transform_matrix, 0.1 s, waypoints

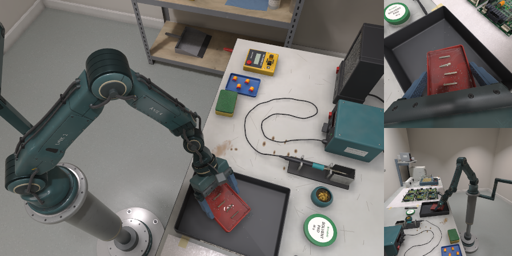R 421 -225 52, 9 -60 -79, -94 -32 14, 99. Camera 286 -428 892, 17 48 -86, 90 -43 -7
matrix: 0.332 -0.939 0.087 0.421 -0.733 -0.315 -0.603 -0.225 0.594 0.136 -0.793 0.052; gripper: 0.099

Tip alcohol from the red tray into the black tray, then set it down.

matrix: 0.342 -0.937 0.075 0.421 -0.740 -0.317 -0.593 -0.225 0.580 0.147 -0.802 0.054; gripper: 0.096
